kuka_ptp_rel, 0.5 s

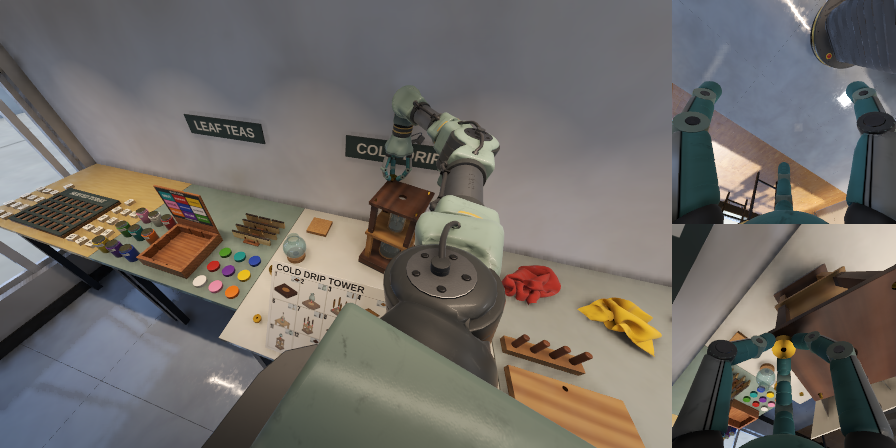R joints 76 88 -69 51 124 -117 -119, 283 -776 345, 0 0 -100, -51 86 0, 22, tips 0 -20 146, 16 10 146, -16 9 146. L joints 110 26 68 127 33 109 79, 95 538 451, 0 0 -100, 0 -100 0, 142, tips 0 82 147, 71 -41 147, -71 -41 147. Torso joints 493. Base. Head -57 43. Camera 69 -71 773, 40 -61 -69, -84 -55 0

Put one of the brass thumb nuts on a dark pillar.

R: PTP_REL {A1 -0.98, A2 0.04, A3 -0.57, A4 0.03, A5 0.01, A6 1.78, A7 -0.89}
R: GRIP(7.1)
L: PTP_REL {A1 0.01, A2 -0.05, A3 -0.04, A4 0.06, A5 -0.02, A6 -0.01, A7 -0.02}
